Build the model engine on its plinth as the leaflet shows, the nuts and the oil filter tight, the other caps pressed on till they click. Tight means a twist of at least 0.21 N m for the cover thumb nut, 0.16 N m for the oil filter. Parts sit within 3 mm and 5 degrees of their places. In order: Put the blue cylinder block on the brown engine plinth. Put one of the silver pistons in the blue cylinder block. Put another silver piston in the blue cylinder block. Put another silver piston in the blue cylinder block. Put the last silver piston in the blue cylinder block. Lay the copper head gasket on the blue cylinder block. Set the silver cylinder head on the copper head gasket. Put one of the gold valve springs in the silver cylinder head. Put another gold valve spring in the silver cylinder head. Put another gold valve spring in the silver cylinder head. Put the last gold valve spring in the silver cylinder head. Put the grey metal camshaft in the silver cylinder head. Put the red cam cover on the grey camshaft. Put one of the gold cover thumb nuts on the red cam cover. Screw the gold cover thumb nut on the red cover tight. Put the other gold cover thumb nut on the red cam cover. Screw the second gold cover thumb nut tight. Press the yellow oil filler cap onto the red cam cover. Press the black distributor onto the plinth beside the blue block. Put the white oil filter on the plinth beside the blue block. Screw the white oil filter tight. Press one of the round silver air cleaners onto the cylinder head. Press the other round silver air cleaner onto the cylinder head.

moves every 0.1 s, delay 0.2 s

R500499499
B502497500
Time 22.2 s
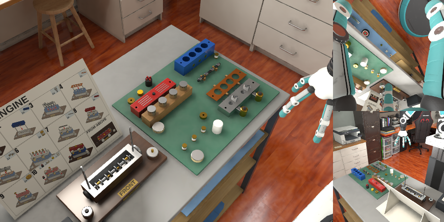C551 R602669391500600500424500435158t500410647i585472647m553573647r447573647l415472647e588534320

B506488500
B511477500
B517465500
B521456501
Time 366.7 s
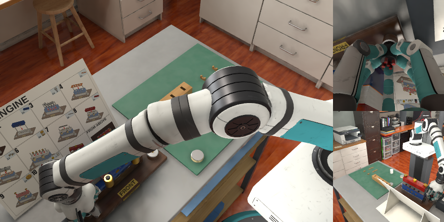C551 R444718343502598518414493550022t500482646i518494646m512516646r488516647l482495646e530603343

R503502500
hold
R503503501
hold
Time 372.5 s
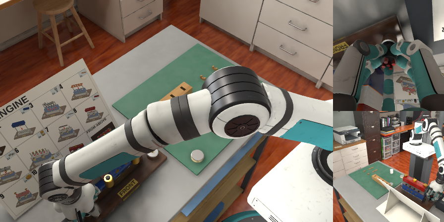C551 R444718343501598517413492549023t500483646i518495646m512517647r488517647l482495646e531602343

R504499501499492504500
R503500501499492504500
R502501501500493503500
R502503500
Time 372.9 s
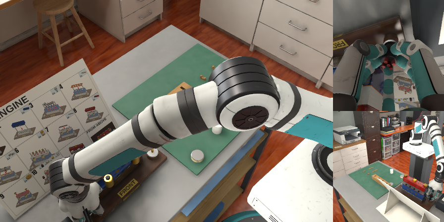C551 R445718344494599515408488538023t500482646i518495646m512517647r488517647l482495646e533597344

R502504500
R502506500
R502508500
R502510500
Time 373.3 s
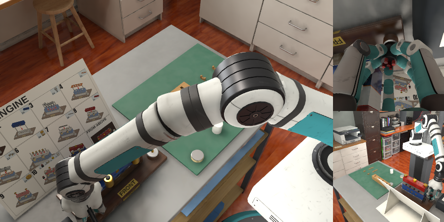C551 R445718344491598515407486534023t500483646i518495646m512517647r488517647l482495646e534597344

R501499500500500500500
hold
hold
hold
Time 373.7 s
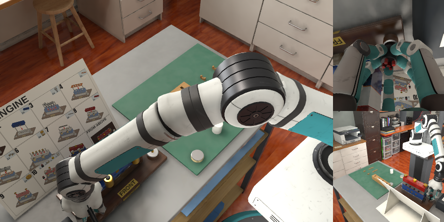C551 R445718344491598515407486534023t500483646i518495646m512517647r488517647l482495646e534597344

hold
hold
Rt500516491i478507486m486480485r514480485l522506486
R501499499502500498500t500522486i471509479m482474478r519474478l529508479
R500498499503501497500m481474478l530509478
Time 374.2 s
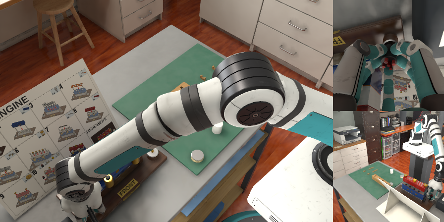C551 R445718344491598515407486534023t500483646i518495646m512517647r488517647l482495646e534596344

R499498499
R500499499500500499500i470509478l529509479
R502502500
R502504500
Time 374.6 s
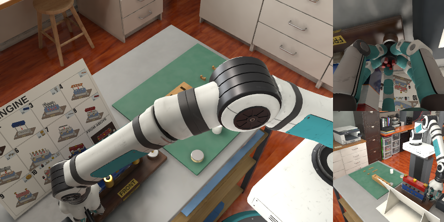C551 R445718344494598518407488534022t500483646i518494646m512516646r488516646l483495646e533598343

R502506500
R502508500
R502510500
R502512500i471509480r519474478
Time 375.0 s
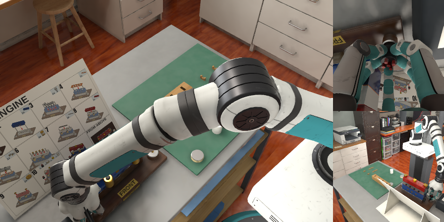C551 R445718344494598517407488534022t500483646i517495645m511516646r488516646l483495646e532599343

R502513501
R502514501
R501500500
hold
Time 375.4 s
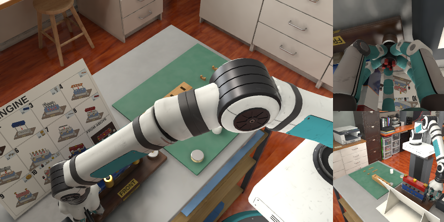C551 R445718344493598517407488534022t500483645i517495645m511516646r488516646l482496646e532599343

R501501501
hold
hold
hold
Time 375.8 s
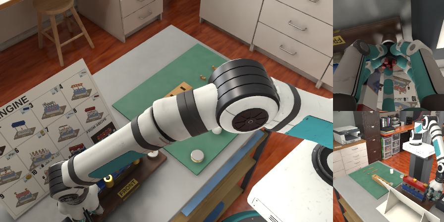C551 R444718343494598517407489534022t500483646i517495646m511516646r488516646l483495646e532599343

R503500501t500520488i473508481m483476481r518476481l527508481
R504499500t500519489i474508483m483477482r517477482l526508483
Rt500518489i475508483m484478483r516478483l525507483
R503498499i476507484m484479484r516479484l524507484
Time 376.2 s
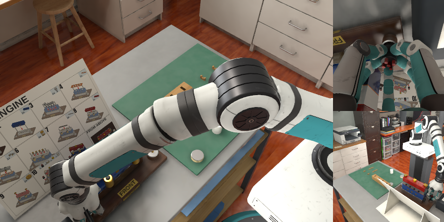C551 R445718343494598517407489534022t500483646i518495646m512516646r488516646l483495646e533598343

Rt500517490m485479485l524507485
R502499500i477507485m485480485r515480485l523507485
R501501500
R501502500
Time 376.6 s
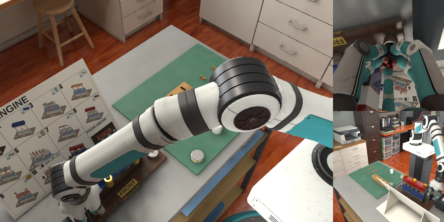C551 R445718343494598517407488534022t500483646i518495646m512516646r488516646l483495646e533598343

R502504500
R502505501
R502505501
R502505501
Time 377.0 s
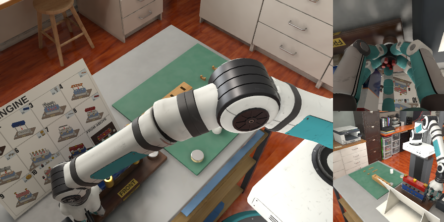C551 R445719343494598517407488534022t500483646i518495646m512516646r488516646l483495646e532599343

R503506501
hold
Rt500516491i478507486m486480486r514480486l522507486
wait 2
R503505501500504500500
R502504501500508500500
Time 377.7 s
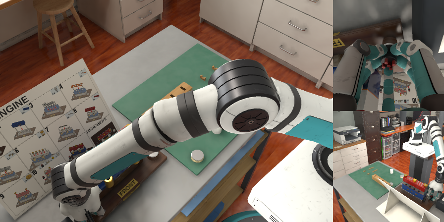C551 R445720343494598517407488534022t500483646i518495646m512517646r488516646l482495646e532599343

R502504501501509499500
R502504501501509499500
R502504501500510500500m484481486l522505487
R502504501500510500500
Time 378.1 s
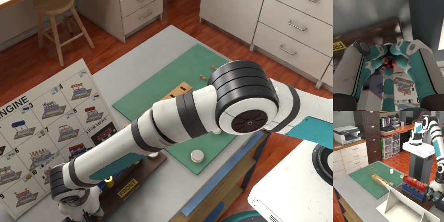C551 R445720343496598518410488543022t500483646i517494646m513516646r489517646l482496646e531601342

Ri478509486r512478486l523504487
R502504500500503500500
Ri478510485m482482485r511478486l523503486
hold
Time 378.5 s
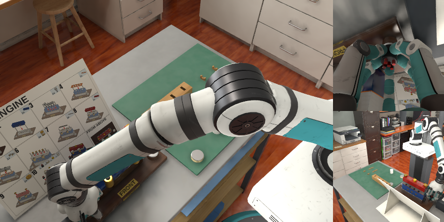C551 R445720343497598518415488552022t500483646i517493646m513516646r490517646l482497646e531601342

Rt500513493i483508490m486486490r508483490l518502490
R503503501t500504498i494503497m495495497r503494497l506501497
R503502501t500499500i500499500m501500500r501500500l500501500
Ri500499500r500501500l499500500
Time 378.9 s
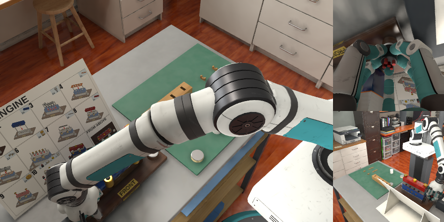C551 R445720343497598518416488552022t500483646i518494646m513516647r489517647l482496646e531601342

Rt500499500i500499500m500500499
R502501501t500499500i500499500m500500499l499500500
R502499501t500497500i502499500m501501500r499502500l497499500
R502493501t500497500i503499500m501501500r498502500
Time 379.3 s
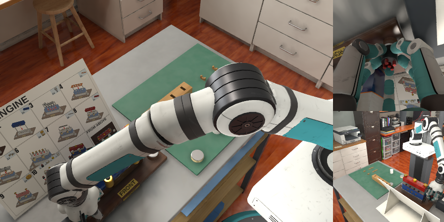C551 R445720343497598518416488552027t500481646i519493646m515518647r488519647l481496646e531601343

R502485500m501501500
R502477500i501500499r500500499
R502474500
R501477500t500499500i500501500m499500500r500499500l499498500
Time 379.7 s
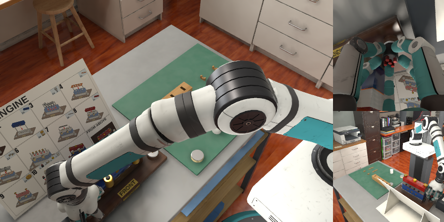C551 R445716343497598518416488553031t500478646i522492646m516519647r487521647l478495646e533598343

R501484500m498500500r499499500
R501491500t500499500
Rt500499500i500500501l500499500
hold
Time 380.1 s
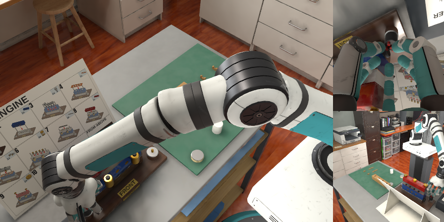C551 R445708343497598518416488553031t500477646i522493646m515519647r487519646l477494646e535595343

hold
R502489499t500496500i504499500m502503500r497503500l496498500
R502477499t500495500i505499500m503504500r496504500l495498500
R502465500
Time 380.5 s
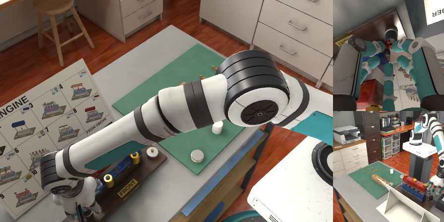C551 R445705343498598518416488553035t500474646i524492647m515520647r485521646l476492646e536594343

R502459500
R503463502
R507472504500499500500
R518481513500498500500
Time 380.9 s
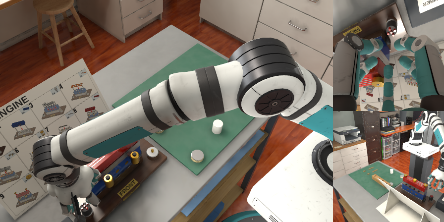C551 R446690344497598518416488553041t500472646i527491647m517523647r483523646l473491646e540588344

R530486522499497501500
R541490530498495501500
R548493535498494501500
R550497538499494501500
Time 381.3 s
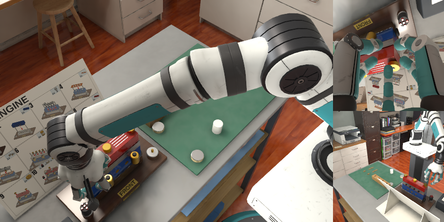C551 R457685352495599516413488549041t500472646i527491647m517523647r483523646l472491646e551577348

R551499538499494501500
R551500537498494501500
R551501537498494501500
R551502538499494501500
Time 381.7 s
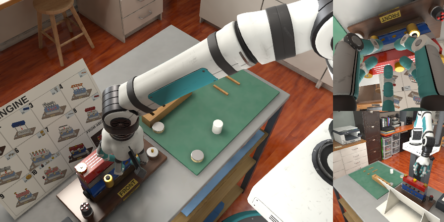C551 R478684368492599513410487540041t500472646i527491647m517523647r483523646l472491646e568565355

R550503538499495501500
R550505538499495501500
R550506538499494501500
R551507538499494501500
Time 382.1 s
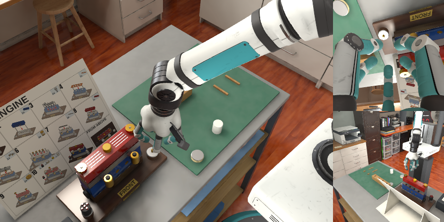C551 R500686385488599510407486533041t500472646i527491647m517523647r483523646l472491646e583560359

R550508537499494501500
R550510537499494501500
R549512537499494502500
R548515537500494502500
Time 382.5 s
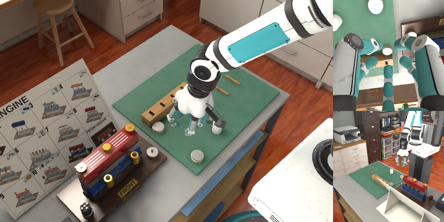C551 R523691403484599506404483523041t500472646i527491647m517523647r483523646l472491646e594557360

R547519536500495501500
R542523532500496500500
R534525526500497500500
R521523517500498500500
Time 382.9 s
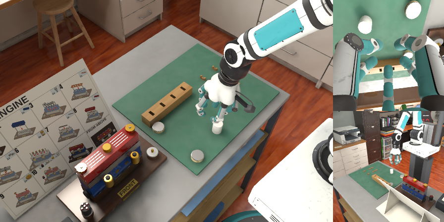C551 R542700417482598504403481517041t500472646i527491647m517523647r483523646l472491646e595558366

R511519508500498500500
R504511503
hold
hold
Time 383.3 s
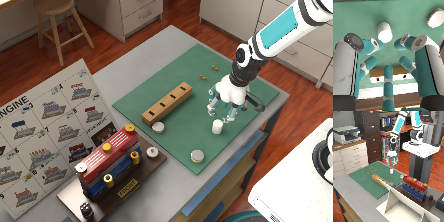C551 R546707421481598503403481515041t500472646i527491647m517523647r483523646l472491646e592560374

hold
hold
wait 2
R500500499
hold
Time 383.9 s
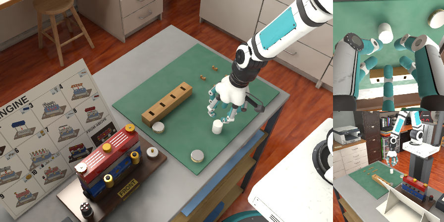C551 R546706421482598503403481515041t500472646i527491647m517523647r483523646l472491646e592560374

hold
hold
R502508500
R502518501
